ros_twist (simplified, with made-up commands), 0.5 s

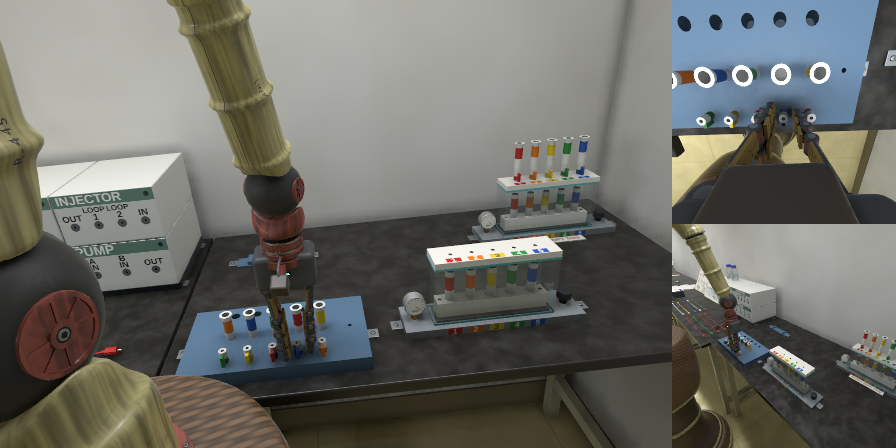R 325 -249 855, 0 0 -100, -28 -96 0, 26. Base. Camera -278 -142 1352, 86 -28 -43, -35 -93 -9

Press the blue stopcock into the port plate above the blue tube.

twist: {linear: {x: 0.000, y: 0.000, z: 0.000}, angular: {x: 0.00, y: 0.00, z: 0.00}}
gripper: {position: 0.000}
cmd_vel: {linear: {x: 0.000, y: 0.000}, angular: {z: 0.000}}
